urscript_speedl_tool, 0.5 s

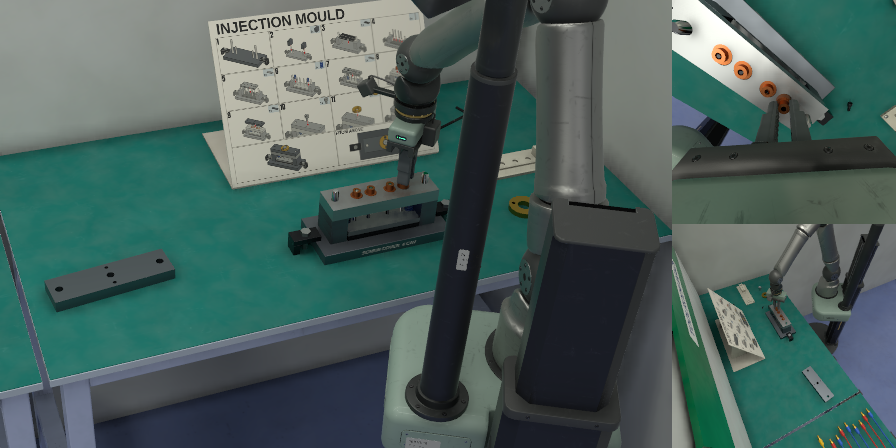R 190 1056 1526, 0 100 0, 38 0 93, 13. Base. Camera 1173, 4 61 79, 100 -7 0

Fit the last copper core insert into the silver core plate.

speedl(in_tool([0.000, 0.000, 0.003, 0.01, 0.01, 0.56]), a=5)
rq_move(255)
set_base([0.000, 0.000, 0.000])
